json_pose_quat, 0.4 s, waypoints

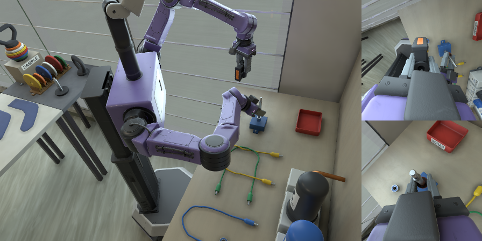R 564 8 958, 63 30 -72, 42 -91 0, 28. L 510 155 1105, 0 0 -100, 60 -80 0, 35. Base. Camera 325 -840 1838, -10 69 -72, 99 0 -14
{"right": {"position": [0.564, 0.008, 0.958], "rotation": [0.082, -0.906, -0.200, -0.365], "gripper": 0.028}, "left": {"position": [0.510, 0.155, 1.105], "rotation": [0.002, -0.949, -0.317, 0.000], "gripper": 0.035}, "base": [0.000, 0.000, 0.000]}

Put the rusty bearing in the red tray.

{"right": {"position": [0.574, 0.007, 1.082], "rotation": [0.082, -0.902, -0.199, -0.374], "gripper": 0.010}, "left": {"position": [0.508, 0.155, 1.107], "rotation": [0.002, -0.949, -0.317, -0.001], "gripper": 0.010}}
